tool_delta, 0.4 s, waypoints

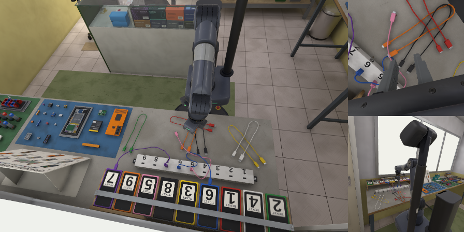R 28 744 408, -9 99 14, 59 -6 80, 31. Base. Camera 908, -7 84 54, 100 8 0

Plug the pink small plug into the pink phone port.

R561469539488516566500 B500500500
